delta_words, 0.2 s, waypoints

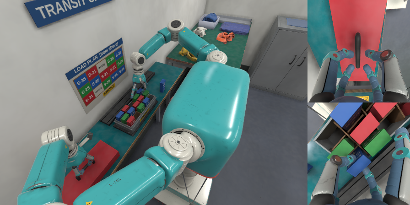R -102 659 728, -2 98 -19, -88 8 48, 20, tips 0 -17 124, 86 0 116, 0 17 124, -91 0 113. L -308 631 245, 0 100 0, 97 0 24, 35, tips 0 26 123, 22 0 123, 0 -22 123, -23 0 123. Base. Camera 744, -1 73 69, 100 2 0

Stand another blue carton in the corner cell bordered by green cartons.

R down 1 open 4t500497499i500500500m500503499r500500500 L right 0 close 5t500499500i498500499m500502499r502500499 B500500500
